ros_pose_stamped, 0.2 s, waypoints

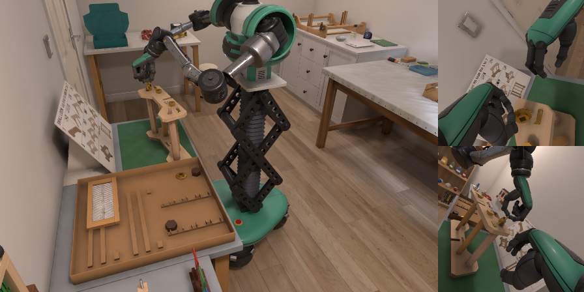R 447 -166 229, 19 40 -90, 43 79 45, 34, tips 15 22 124, 24 71 125, 7 71 126, -10 41 66, -22 39 60. L 469 -30 268, 4 15 -99, -85 52 4, 0, tips 17 -38 107, 19 -52 108, 6 -44 74, -10 -40 66, -21 -39 59. Base. Camera 565 1252 750, -27 -80 -54, -95 32 0
right_pose: {position: {x: 0.4470, y: -0.1661, z: 0.2286}, orientation: {x: 0.237, y: 0.944, z: 0.225, w: 0.043}}
right_gripper: {position: 0.0340}
right_thumb: {thumb_x: 0.0152, thumb_y: 0.0220, thumb_z: 0.1244}
right_index: {index_x: 0.0237, index_y: 0.0712, index_z: 0.1251}
right_middle: {middle_x: 0.0066, middle_y: 0.0709, middle_z: 0.1255}
right_ring: {ring_x: -0.0099, ring_y: 0.0405, ring_z: 0.0656}
right_little: {little_x: -0.0217, little_y: 0.0387, little_z: 0.0597}
left_pose: {position: {x: 0.4688, y: -0.0295, z: 0.2680}, orientation: {x: -0.487, y: 0.870, z: 0.057, w: 0.056}}
left_gripper: {position: 0.0000}
left_thumb: {thumb_x: 0.0175, thumb_y: -0.0382, thumb_z: 0.1067}
left_index: {index_x: 0.0191, index_y: -0.0517, index_z: 0.1082}
left_middle: {middle_x: 0.0065, middle_y: -0.0436, middle_z: 0.0744}
left_ring: {ring_x: -0.0098, ring_y: -0.0398, ring_z: 0.0659}
left_little: {little_x: -0.0213, little_y: -0.0389, little_z: 0.0594}
base: {forward: 0.0000, left: 0.0000, turn_left: 0.000}

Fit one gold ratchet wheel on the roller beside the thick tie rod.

right_pose: {position: {x: 0.4468, y: -0.1662, z: 0.2289}, orientation: {x: 0.237, y: 0.944, z: 0.225, w: 0.043}}
right_gripper: {position: 0.0342}
right_thumb: {thumb_x: 0.0152, thumb_y: 0.0223, thumb_z: 0.1244}
right_index: {index_x: 0.0237, index_y: 0.0715, index_z: 0.1251}
right_middle: {middle_x: 0.0064, middle_y: 0.0710, middle_z: 0.1250}
right_ring: {ring_x: -0.0099, ring_y: 0.0406, ring_z: 0.0656}
right_little: {little_x: -0.0215, little_y: 0.0388, little_z: 0.0597}
left_pose: {position: {x: 0.4690, y: -0.0296, z: 0.2718}, orientation: {x: -0.487, y: 0.870, z: 0.057, w: 0.056}}
left_thumb: {thumb_x: 0.0185, thumb_y: -0.0428, thumb_z: 0.1031}
left_index: {index_x: 0.0202, index_y: -0.0456, index_z: 0.1042}
left_middle: {middle_x: 0.0064, middle_y: -0.0436, middle_z: 0.0720}
left_ring: {ring_x: -0.0098, ring_y: -0.0402, ring_z: 0.0635}
left_little: {little_x: -0.0208, little_y: -0.0389, little_z: 0.0570}
